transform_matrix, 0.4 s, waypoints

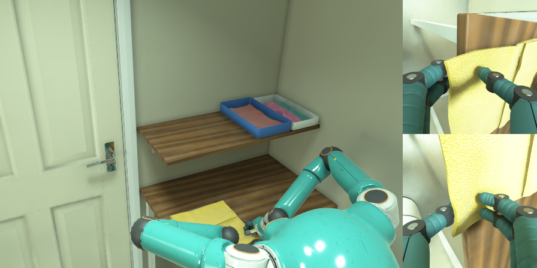R 430 -124 13, 56 -1 -83, 83 0 56, 22, tips 0 -19 146, 12 20 147, -12 20 147. L 432 88 15, 58 0 -82, 82 0 58, 22, tips 0 19 146, 12 -19 147, -12 -20 147. Base. Camera -461 654 1069, 77 -45 -46, -49 -87 4
right matrix: 0.004 0.829 0.559 0.430 1.000 0.000 -0.006 -0.124 -0.005 0.559 -0.829 0.013; gripper: 0.022; thumb: 0.000 -0.019 0.146; index: 0.012 0.020 0.147; middle: -0.012 0.020 0.147
left matrix: -0.001 0.818 0.576 0.432 1.000 0.004 -0.003 0.088 -0.005 0.576 -0.818 0.015; gripper: 0.022; thumb: 0.000 0.019 0.146; index: 0.012 -0.019 0.147; middle: -0.012 -0.020 0.147
base: 0.000 0.000 0.000

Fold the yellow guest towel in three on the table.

right matrix: 0.003 0.830 0.558 0.424 1.000 0.000 -0.006 -0.124 -0.005 0.558 -0.830 0.015; gripper: 0.007; thumb: 0.000 -0.011 0.146; index: 0.012 0.012 0.147; middle: -0.012 0.012 0.147
left matrix: -0.001 0.818 0.575 0.428 1.000 0.004 -0.003 0.088 -0.005 0.575 -0.818 0.017; gripper: 0.006; thumb: 0.000 0.011 0.146; index: 0.012 -0.012 0.147; middle: -0.012 -0.011 0.147
